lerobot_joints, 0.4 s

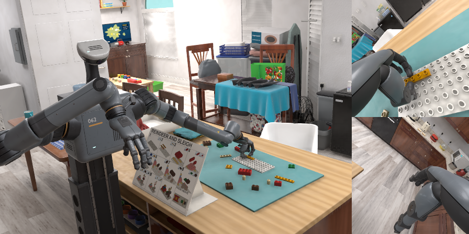R joints 75 67 -39 115 -108 97 -121, 494 -103 408, 0 0 -100, 100 0 0, 96, tips 17 -13 122, 29 106 123, 6 107 125, -18 107 121. L joints -42 51 22 88 23 -58 84, 173 775 20, 0 1 -100, 9 -100 -1, 3, tips 17 -32 107, 25 -57 109, 6 -45 63, -14 -43 57. Torso joints 756. Base. Camera 1423 -633 862, -76 57 -30, 62 78 -8
{"right_j1.pos": 75.2, "right_j2.pos": 66.7, "right_j3.pos": -39.1, "right_j4.pos": 114.6, "right_j5.pos": -107.8, "right_j6.pos": 96.9, "right_j7.pos": -121.4, "right_grip.pos": 100, "right_thumb_x.pos": 16.8, "right_thumb_y.pos": -12.7, "right_thumb_z.pos": 121.9, "right_index_x.pos": 29.1, "right_index_y.pos": 106.0, "right_index_z.pos": 123.5, "right_middle_x.pos": 5.6, "right_middle_y.pos": 107.0, "right_middle_z.pos": 124.6, "right_ring_x.pos": -18.0, "right_ring_y.pos": 106.8, "right_ring_z.pos": 121.1, "left_j1.pos": -41.9, "left_j2.pos": 51.2, "left_j3.pos": 22.2, "left_j4.pos": 87.6, "left_j5.pos": 23.4, "left_j6.pos": -58.5, "left_j7.pos": 84.1, "left_grip.pos": 3, "left_thumb_x.pos": 17.3, "left_thumb_y.pos": -31.6, "left_thumb_z.pos": 107.4, "left_index_x.pos": 24.9, "left_index_y.pos": -57.3, "left_index_z.pos": 109.2, "left_middle_x.pos": 5.6, "left_middle_y.pos": -45.1, "left_middle_z.pos": 63.5, "left_ring_x.pos": -13.5, "left_ring_y.pos": -42.7, "left_ring_z.pos": 56.8, "t1.pos": 756.2, "forward.pos": 0.0, "left.pos": 0.0, "turn_left.pos": 0.0}

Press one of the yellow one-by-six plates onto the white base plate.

{"right_j1.pos": 75.2, "right_j2.pos": 66.7, "right_j3.pos": -39.1, "right_j4.pos": 114.6, "right_j5.pos": -107.7, "right_j6.pos": 96.9, "right_j7.pos": -121.4, "right_grip.pos": 100, "right_thumb_x.pos": 16.8, "right_thumb_y.pos": -12.7, "right_thumb_z.pos": 121.9, "right_index_x.pos": 29.1, "right_index_y.pos": 105.9, "right_index_z.pos": 123.5, "right_middle_x.pos": 5.6, "right_middle_y.pos": 107.0, "right_middle_z.pos": 124.6, "right_ring_x.pos": -18.0, "right_ring_y.pos": 106.8, "right_ring_z.pos": 121.1, "left_j1.pos": -42.1, "left_j2.pos": 51.2, "left_j3.pos": 22.4, "left_j4.pos": 87.9, "left_j5.pos": 23.7, "left_j6.pos": -58.9, "left_j7.pos": 84.0, "left_grip.pos": 0, "left_thumb_x.pos": 21.0, "left_thumb_y.pos": -46.9, "left_thumb_z.pos": 100.1, "left_index_x.pos": 23.9, "left_index_y.pos": -40.7, "left_index_z.pos": 98.0, "left_middle_x.pos": 5.6, "left_middle_y.pos": -45.1, "left_middle_z.pos": 63.4, "left_ring_x.pos": -13.4, "left_ring_y.pos": -42.7, "left_ring_z.pos": 56.7, "t1.pos": 755.8, "forward.pos": 0.0, "left.pos": 0.0, "turn_left.pos": 0.0}
